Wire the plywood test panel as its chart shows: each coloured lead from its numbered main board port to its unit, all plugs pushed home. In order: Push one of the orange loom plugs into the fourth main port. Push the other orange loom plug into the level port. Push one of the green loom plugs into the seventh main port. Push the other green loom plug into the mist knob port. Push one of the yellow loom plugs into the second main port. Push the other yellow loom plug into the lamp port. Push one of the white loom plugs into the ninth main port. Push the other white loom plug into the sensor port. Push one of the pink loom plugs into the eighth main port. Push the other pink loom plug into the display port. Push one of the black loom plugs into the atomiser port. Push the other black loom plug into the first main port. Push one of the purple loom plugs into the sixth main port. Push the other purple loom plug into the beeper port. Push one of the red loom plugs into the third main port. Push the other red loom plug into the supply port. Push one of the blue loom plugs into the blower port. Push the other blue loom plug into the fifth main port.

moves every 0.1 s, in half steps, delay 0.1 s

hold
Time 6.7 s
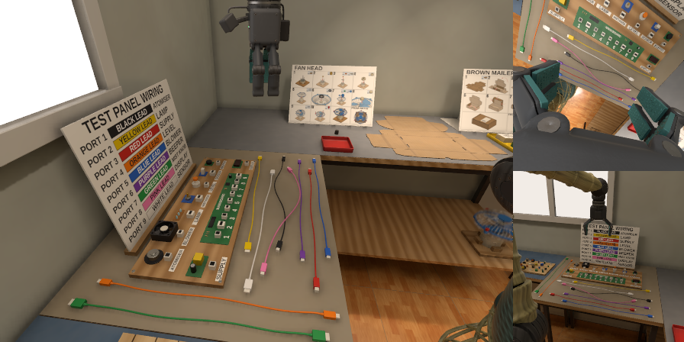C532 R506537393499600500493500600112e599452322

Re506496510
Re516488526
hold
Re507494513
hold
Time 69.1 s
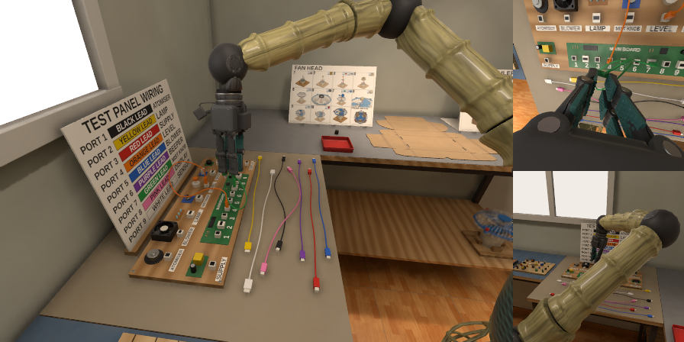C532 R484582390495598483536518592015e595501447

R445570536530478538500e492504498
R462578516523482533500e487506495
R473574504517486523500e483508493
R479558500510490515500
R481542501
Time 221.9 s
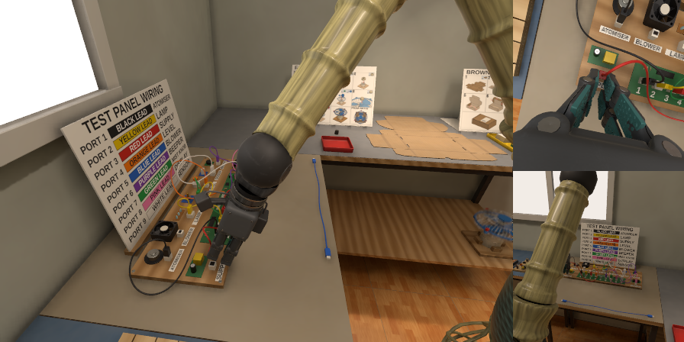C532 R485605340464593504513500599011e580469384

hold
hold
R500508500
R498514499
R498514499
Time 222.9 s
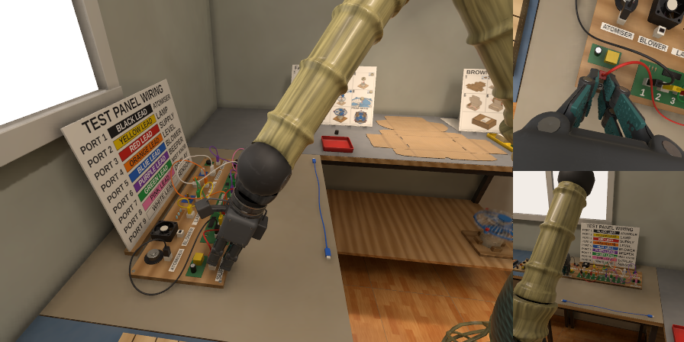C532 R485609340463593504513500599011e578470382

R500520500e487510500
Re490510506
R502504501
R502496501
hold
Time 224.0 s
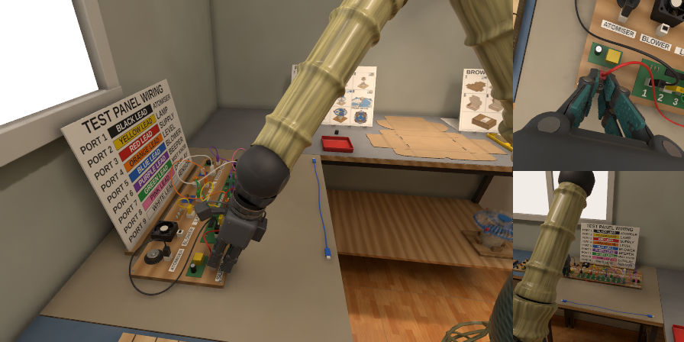C532 R485610340464593504513501599011e577471382

hold
R500500500
R503496499
R514480496
R528462494501498498500e533482524
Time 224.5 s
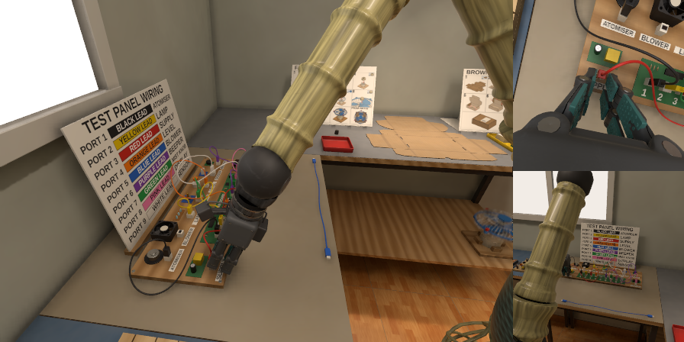C532 R485610340464593505513500599018e577470381

R548450494506494494500e541480538
R564452498509488487500e544482541
R576464524516482479500e544490555
R582476555520476470500
R574486587522472466500
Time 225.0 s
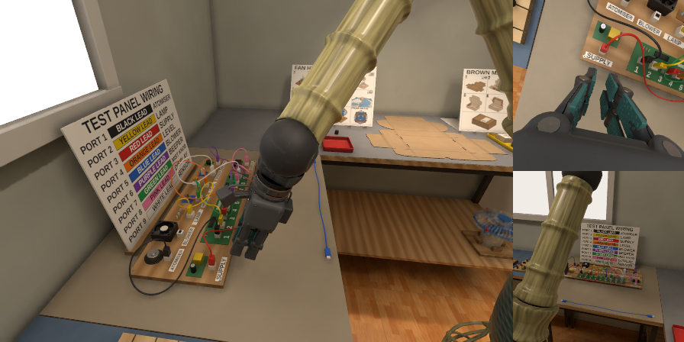C532 R499599341472595509504492600018e588465390

R561496607525470466500e523516571
R554500612528470465500e517516561
R553500614528470465500e516512547
R553498614526470464500e516508533
R553498614528470465516e515504524
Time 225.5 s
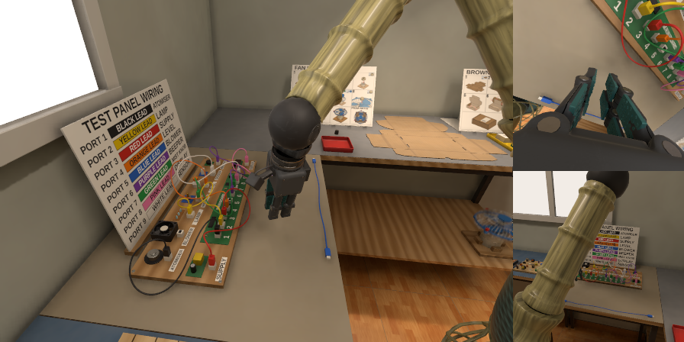C532 R516597369496596527472473592018e596468408

R551498613528470465500e512502515
R551500613528472465500e511500510
R552500611528472465500e508500506
R550500610529470466500e507498504
R550500610529470466500e504498500
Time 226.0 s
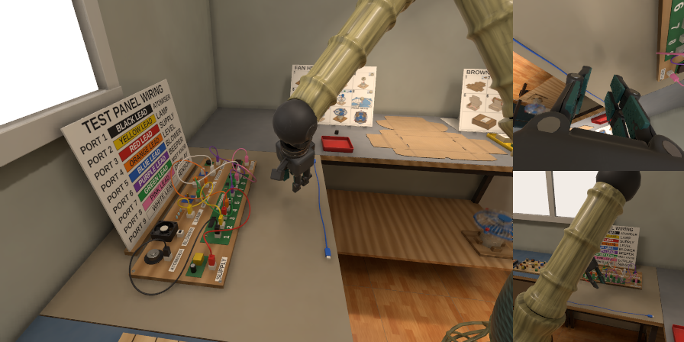C532 R530597400514585551439467572034e601469415

R551500608528470465500e504496497
R550500608528470465500e503496495
R550502608528470468500e499498493
R550504608528470468500e497498494
R550504603527470467500e494500494
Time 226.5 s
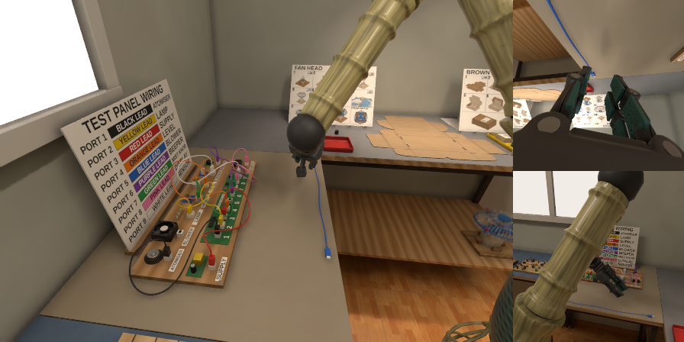C532 R544598430520564575413476543034e603469416

R547506595526472468500e489502494
R542508588524474472500e484506496
R534518572519478476500e473514499
R525530556515484481500e464522504
R514536537509490487500e460528508
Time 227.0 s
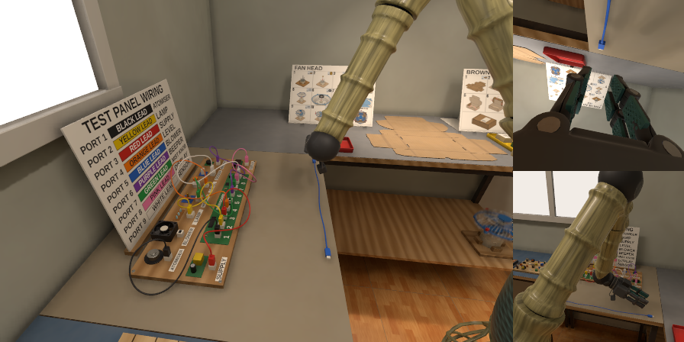C532 R555600455514541590402495517034e601470416

R507536522506494494500e463528510
R504524509504496497500e477518506
R501510503
hold
hold
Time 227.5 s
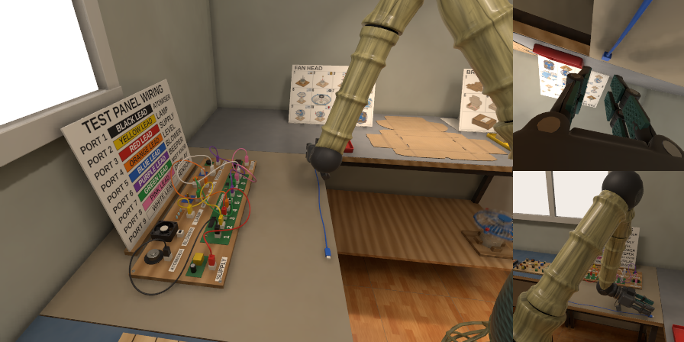C532 R557608461511536593401500512034e594475417

R500516504500502500486
R500532509
R499532506e478524516
R502522501
R503512499
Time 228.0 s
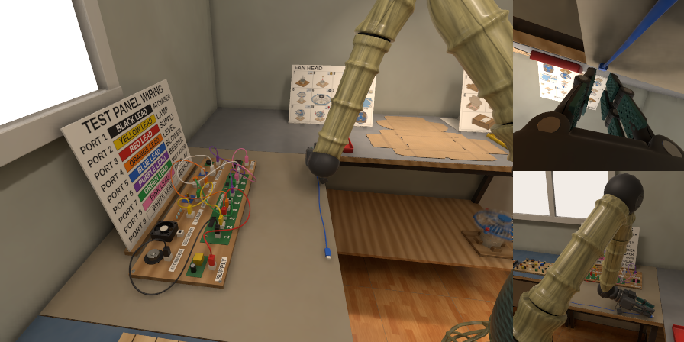C532 R557613462512536593401500513020e590479419

R501508498
R498504499
hold
hold
R500502500498500499480
hold
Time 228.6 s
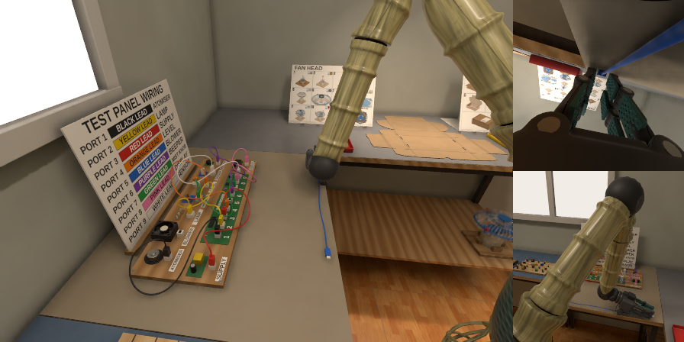C532 R557615462512535593401500513020e588481420

hold
hold
hold
hold
R490486488496502503500
R478466477494506506500e526474489
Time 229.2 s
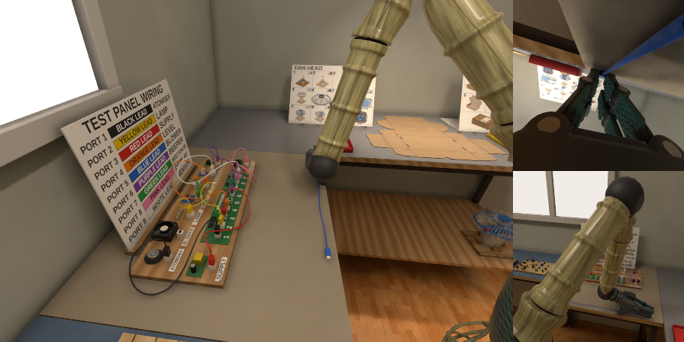C532 R557615462512535593401500512011e588481420

R466444466492510511500e544464489
R458434460486516518500e556460493
R447430447480522526500e557462494
R434434431478526529500e548470496
R428448417477528531500e526486498
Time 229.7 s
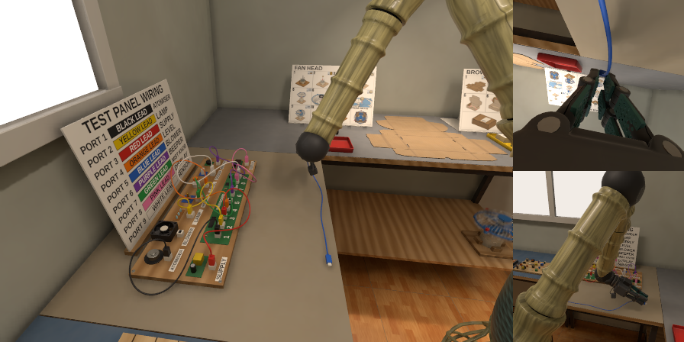C532 R547600452517548586404489525011e600471417

R426464409476530533500e505496498
R423474405476530533500e495502497
R424478404474530532500e488504498
R426480404473528533500e488506498
R426482404475528534500e486506497
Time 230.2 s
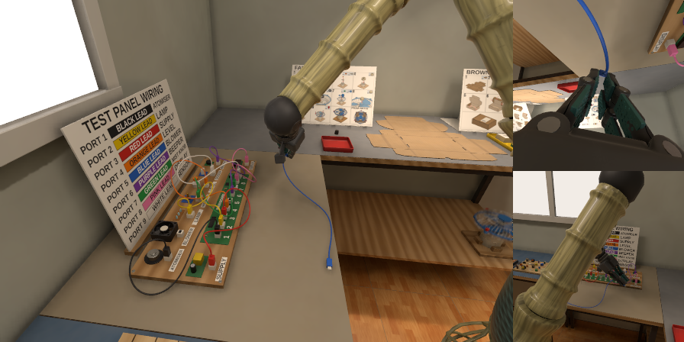C532 R527590427520571567421471554011e602470416

R426484404475530534500e482508495
R424484404473530533500e481506492
R427484403473528533500e482506491
R427484403473528533500e481506490
R424486404473528533500e479506489
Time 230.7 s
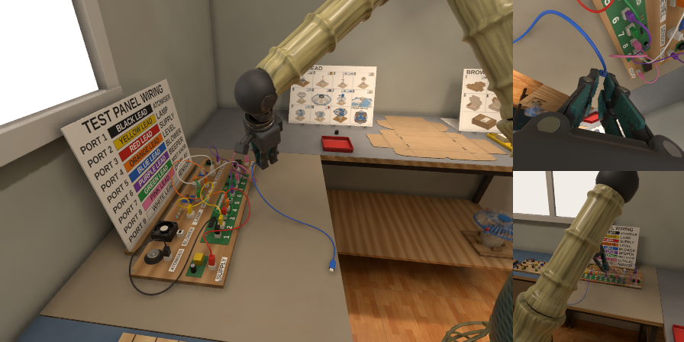C532 R508585401510589544449467579011e597471413

R422490404473530533500e476506485
R420494408475530534500e471508482
R415500412475528534500e467510480
R408510417475528534500e462514478
R409520425473528533500
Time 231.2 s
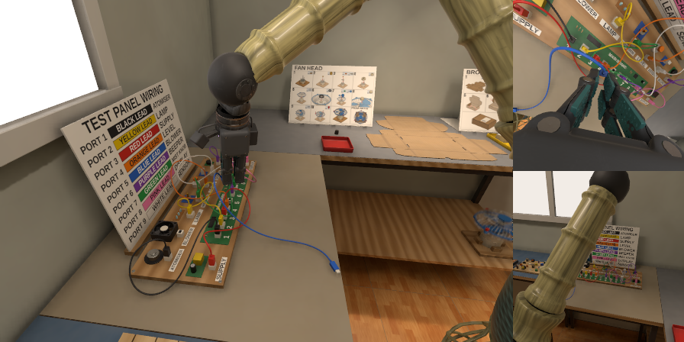C532 R486582375491597522482477596011e589472408

R422548447476526533500
R441572471480524530500
R459578492483518523500
R470572500487514516500e470522493
R478558504492508511500e473522495
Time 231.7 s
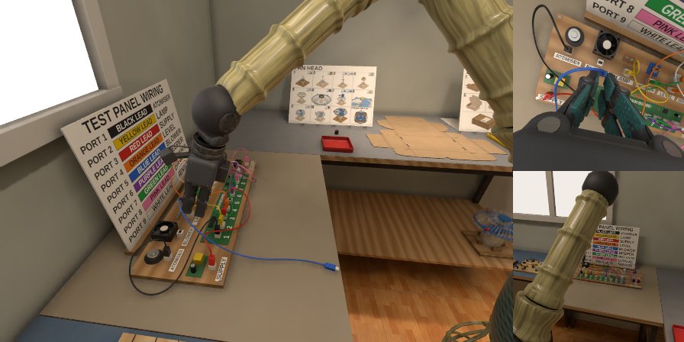C532 R467595363469595507508496600011e578477401

R482542504496504507500e477516492
R489526503
R493514501
R496508500
hold
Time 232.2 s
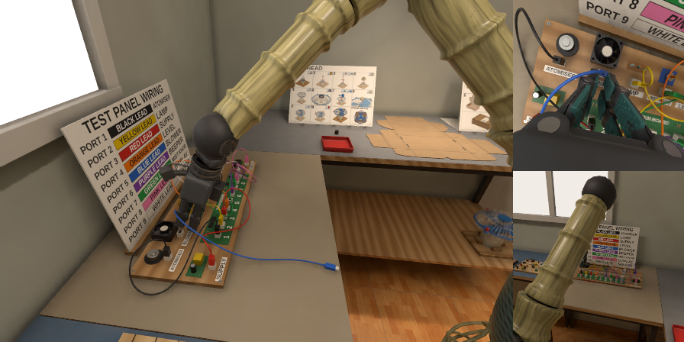C532 R462605364464593504512500599011e573481400

R500502500
hold
hold
hold
hold
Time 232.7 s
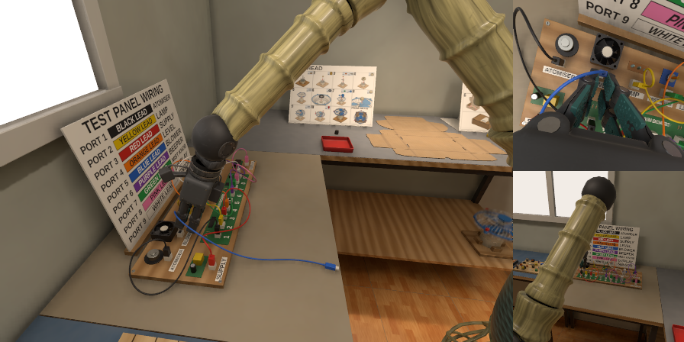C532 R462605364464593504512500599011e572481399

hold
hold
R501506498
R501512498
R500512500
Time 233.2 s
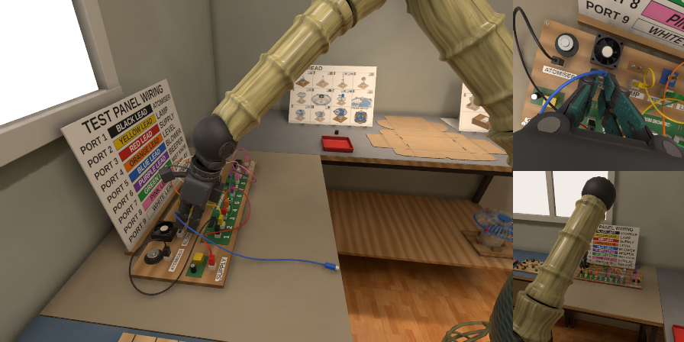C532 R462606364464593504512500599011e572481399

R500510500
R500510500
R501514498
R501520498
R500526500
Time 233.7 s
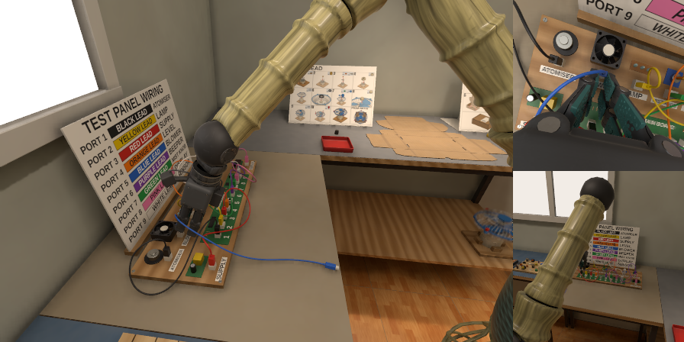C532 R462608364463593504513500599011e571482397

R501526498
hold
R501504498
R501496498
hold
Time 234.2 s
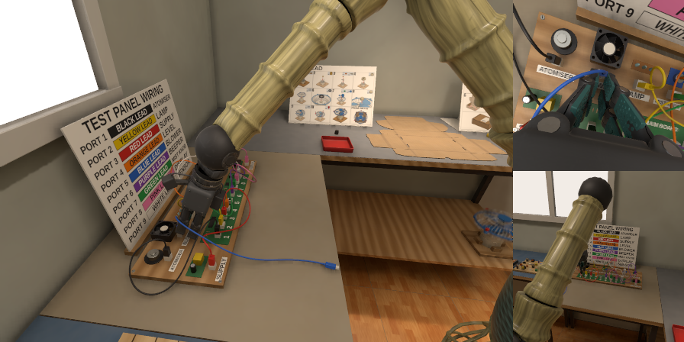C532 R462610364463593505513500599011e570482396

R501496498
hold
hold
hold
hold
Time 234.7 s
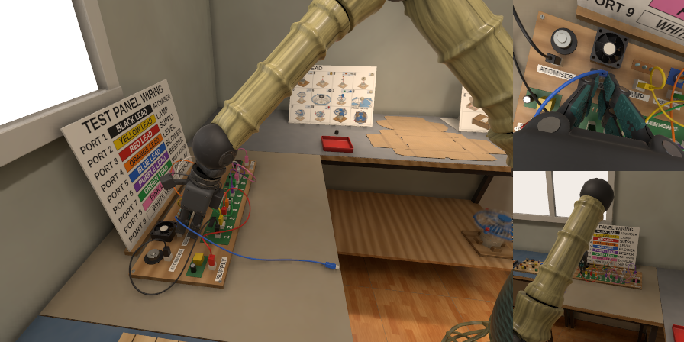C532 R462610364464593504513500599011e570482397

hold
hold
hold
hold
hold
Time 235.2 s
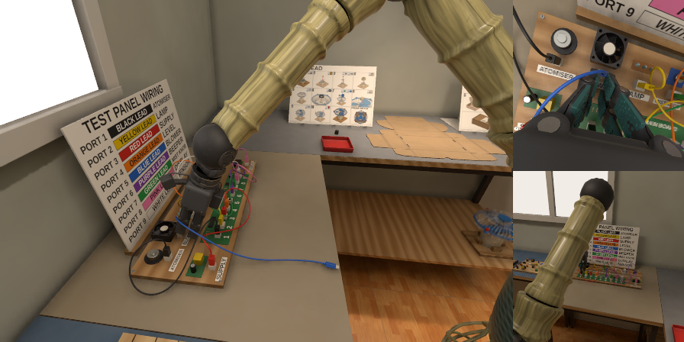C532 R462610364464593504513500599011e570482397

hold
hold
hold
hold
hold
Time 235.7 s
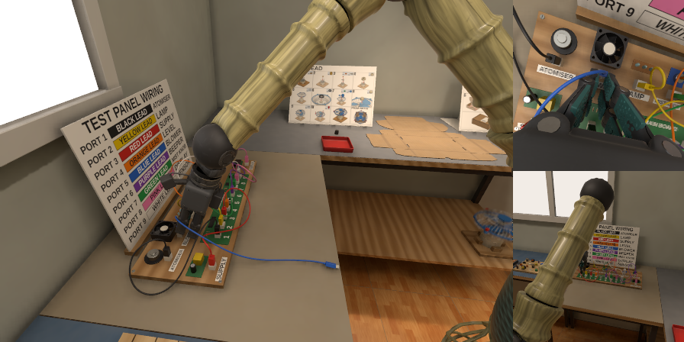C532 R462610364464593504513500599011e570482397

hold
hold
hold
hold
hold
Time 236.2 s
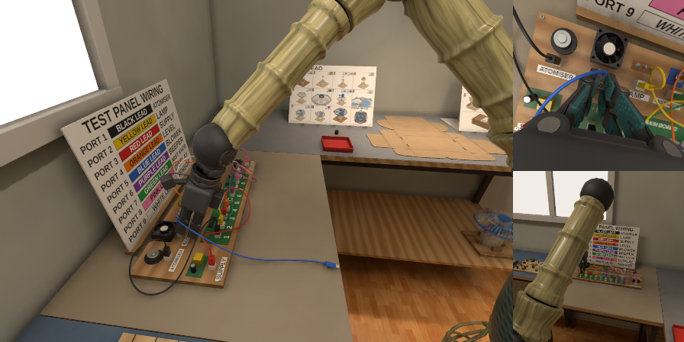C532 R462610364464593504513500599011e570482397

hold
hold
hold
hold
hold
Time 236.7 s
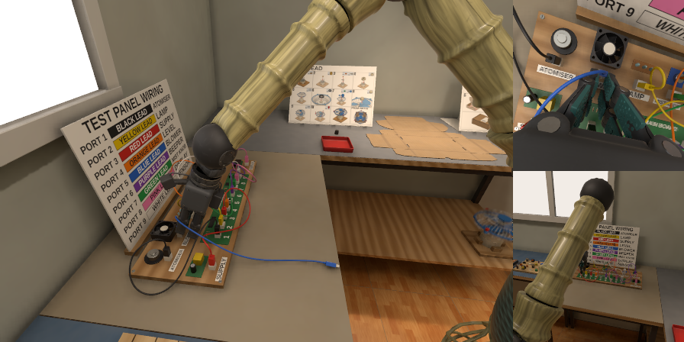C532 R462610364464593504513500599011e570482397

hold
hold
hold
hold
hold
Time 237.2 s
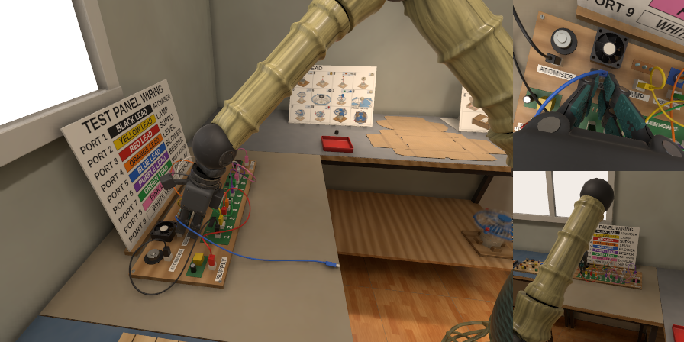C532 R462610364464593504513500599011e570482397

hold
hold
hold
hold
hold
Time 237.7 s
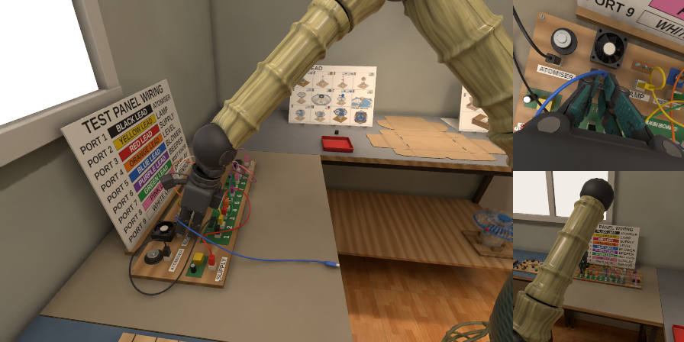C532 R462610364464593504513500599011e570482397

hold
hold
hold
hold
hold
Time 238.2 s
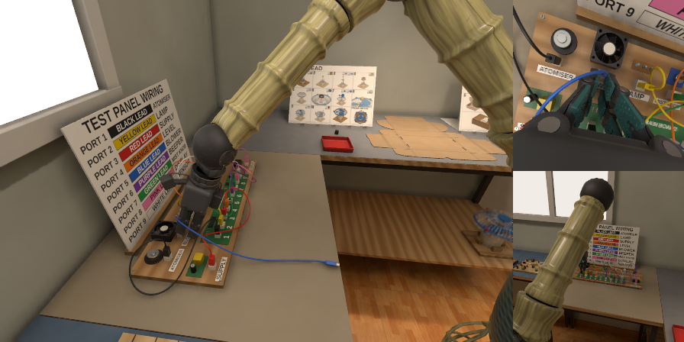C532 R462610364464593504513500599011e570482397

hold
hold
hold
hold
hold
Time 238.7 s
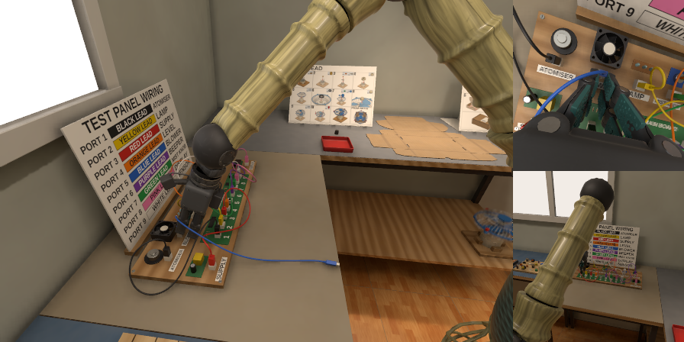C532 R462610364464593504513500599011e570482397

hold
hold
hold
hold
hold
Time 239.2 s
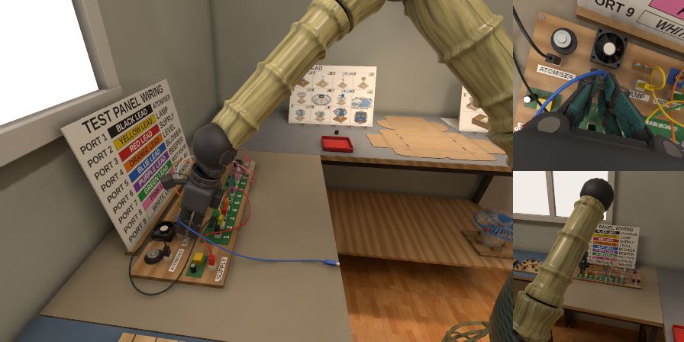C532 R462610364464593504513500599011e570482397

hold
hold
hold
hold
hold
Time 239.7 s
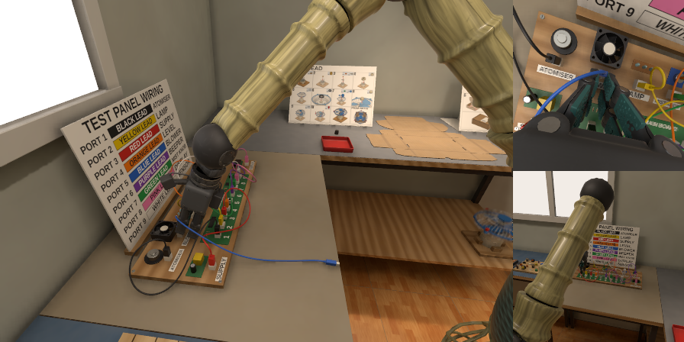C532 R462610364464593504513500599011e570482397

hold
hold
hold
hold
hold
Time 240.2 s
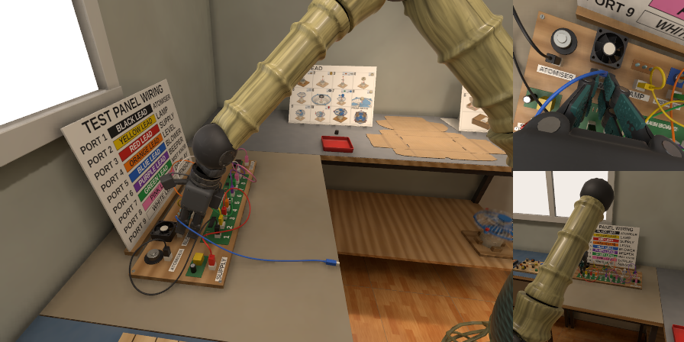C532 R462610364464593504513500599011e570482397

hold
hold
hold
hold
hold
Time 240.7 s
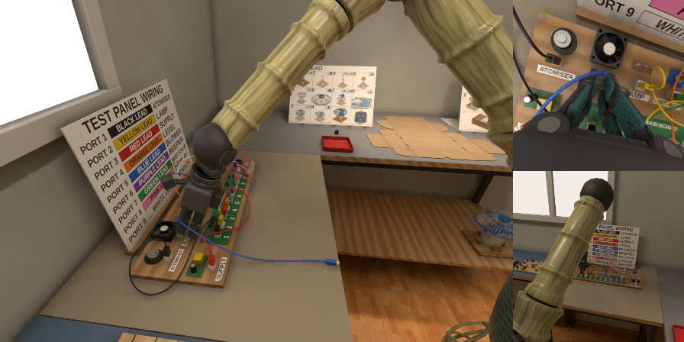C532 R462610364464593504513500599011e570482397

hold
hold
R501498498
R501502498500500500510
R501502498500500500507
hold
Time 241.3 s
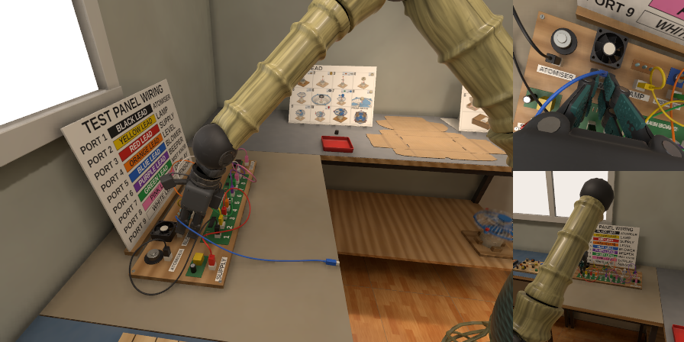C532 R462610364464593505513500599012e570482397

hold
R503496499
R510476498e516492513
R517452498499500497500
R526432498498500487500
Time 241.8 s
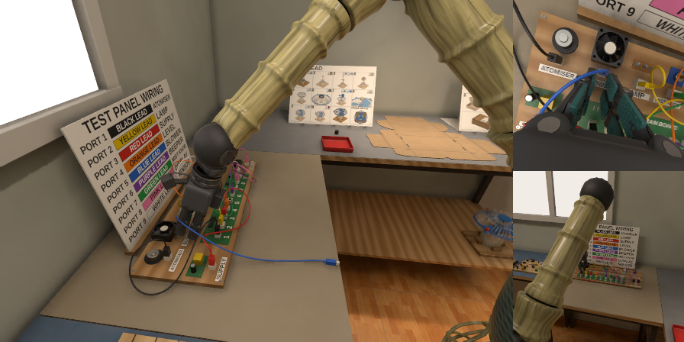C532 R463608363464593504513500599018e572482398

R532424494496500478500
R549422492494502465500e525504547
R570428487491502452500e516510542
R592448485491502443500e506512531
R607472482490502438500e496516520
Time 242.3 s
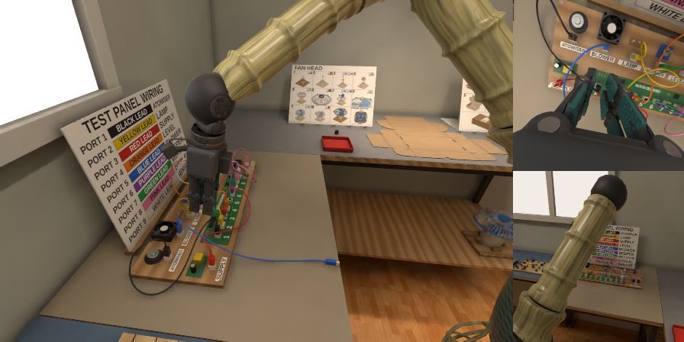C532 R475588362488599500514501599018e580480409

R612494476488502437500e485522515
R612510473489502435512e474530511
R608522471489502435500e462538507
R604530469489502435500e458544507
R604532469489502435500e456550506
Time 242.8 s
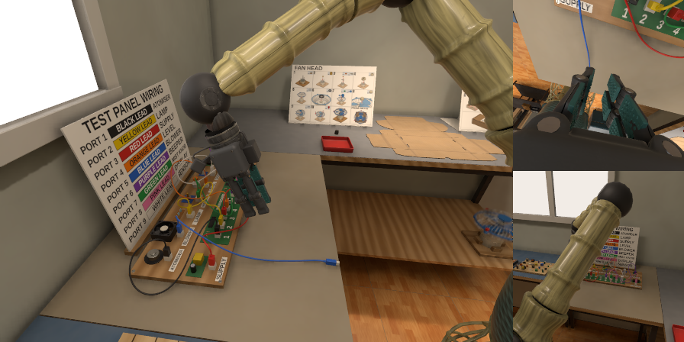C532 R505587356543590491517502599030e576486413

R604534471491502436500e453554507
R595536473491502441500
R586538475490502445500
R570542478491502452500
R554546483493502462500
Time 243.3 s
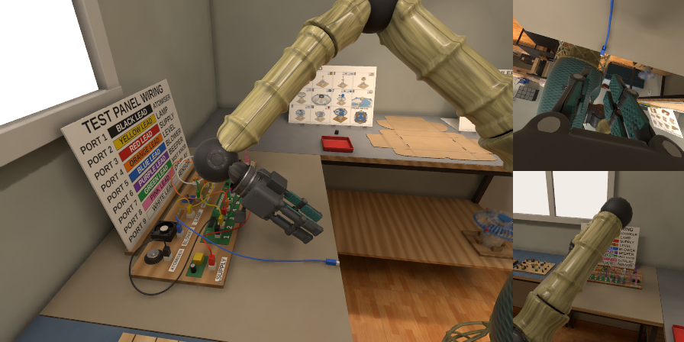C532 R531597349583554484519501598030e566498415

R535546489495502475500
R521540495498500487500e478538504
R510526498500500496500
R503512499
hold
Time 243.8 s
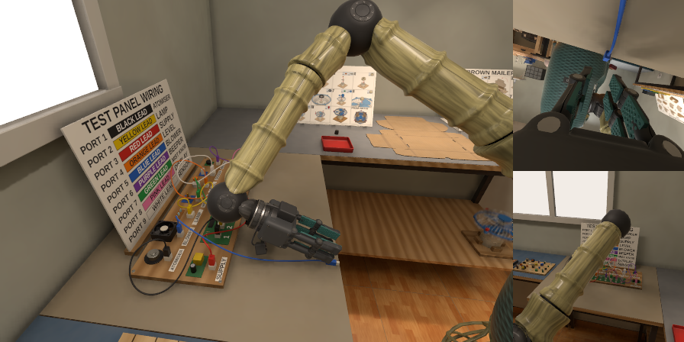C532 R540607347592536482520500598030e558509415

hold
hold
R510508507500498500500
R519518512
R514520507
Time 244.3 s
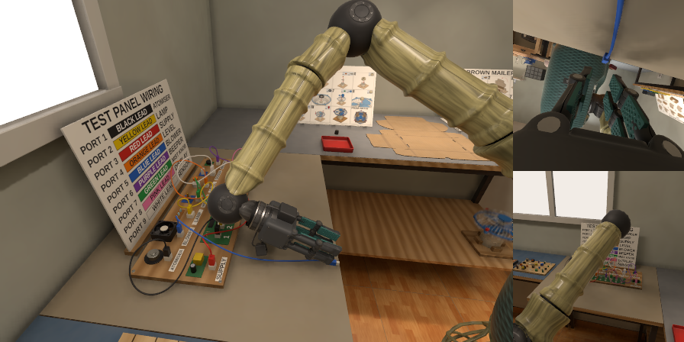C532 R541608347592536482519500598030e558510416

R505518503
R501512503
R502506505
R503498508
R503494508
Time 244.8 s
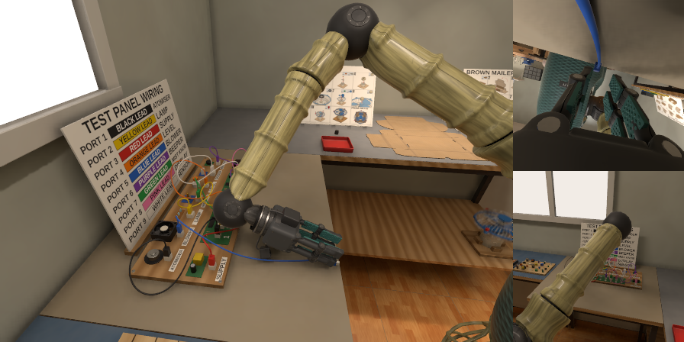C532 R543612349592536482519500598030e558511417

R503494508
R502496510
R501498512
R501498512
R502492505
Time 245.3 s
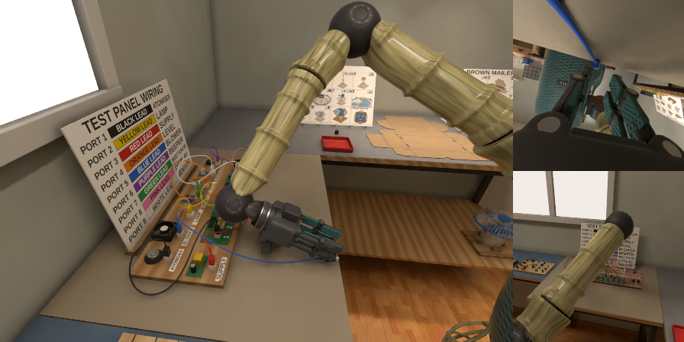C532 R543611352592536482519500598030e559510418

R499484497
R490484485e497498494
R480490478e489504487
R485496485
hold
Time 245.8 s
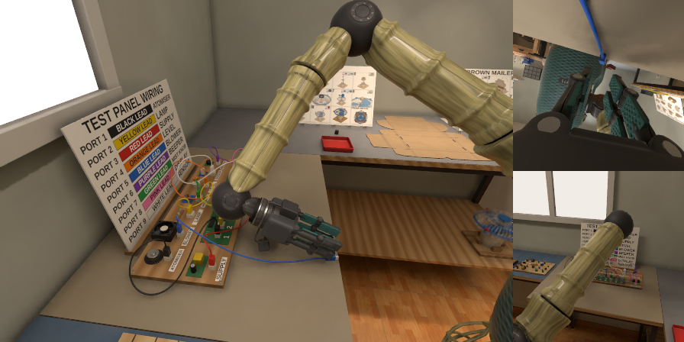C532 R541609350592536482519500598030e559510417

R501498498
hold
hold
hold
R487502500500486500486
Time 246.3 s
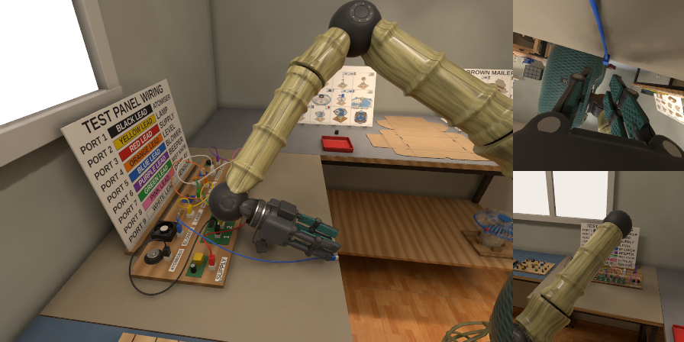C532 R540608349592536482519500598030e559510417

R473506499500472500500
R471514496500472500500
R477518497500478500500
R488518501500488500500
R496518498
